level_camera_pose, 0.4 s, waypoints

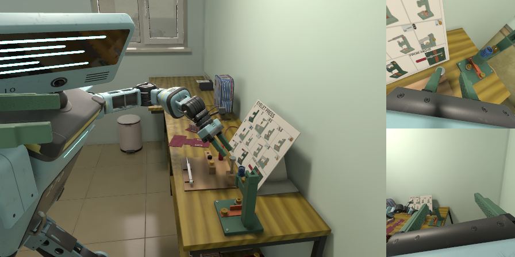R -177 113 303, 93 7 36, 36 -2 -93, 110. L 130 484 910, 61 72 -34, -48 -1 -88, 42. Base. Camera 1431, 0 40 92, 100 -1 0
R456528326593507536536498407110 L532621478561572466452499412042 B500500500

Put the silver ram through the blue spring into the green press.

L531623484565569469458499409042
